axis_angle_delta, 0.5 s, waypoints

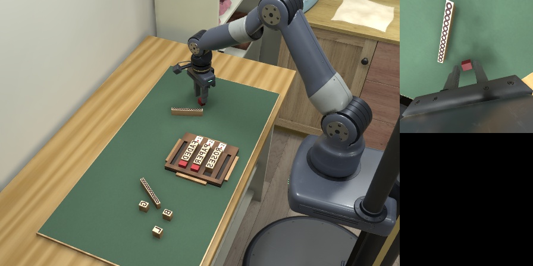R 549 -161 50, 0 -1 -100, 79 -62 0, 35. Base. Camera 151 1019 1079, 23 -68 -70, -94 -33 1

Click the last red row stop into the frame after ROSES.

position: 0.0 0.1 -1.2; rotation: 0.04 0.21 0.98 0.3
base: 0.0 0.0 0.0
